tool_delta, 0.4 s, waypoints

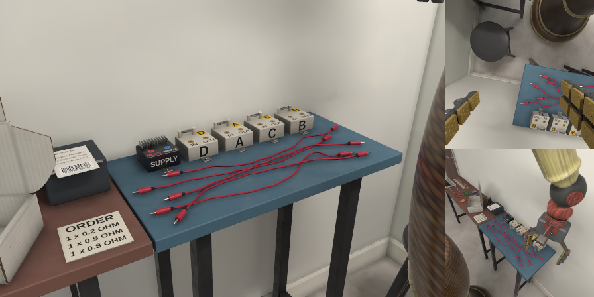R 433 83 840, 0 100 0, -72 0 -70, 122. Camera 1179, 0 44 90, 100 1 0

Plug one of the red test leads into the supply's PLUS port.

R451576535500500477443
